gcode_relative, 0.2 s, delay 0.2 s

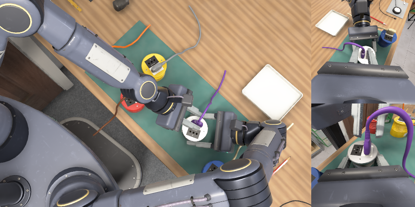R 404 -271 32, -45 79 -42, 87 50 0, 69. L 417 -264 109, 22 -69 -69, -95 -31 0, 26. Camera 239 -263 1034, 16 12 -98, 61 -79 0

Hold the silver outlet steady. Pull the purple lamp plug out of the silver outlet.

T1 G91 G1 X0.0 Y0.0 Z0.0 A0.0 B0.0 C0.0 S59.7
T2 G91 G1 X0.0 Y-0.8 Z-8.1
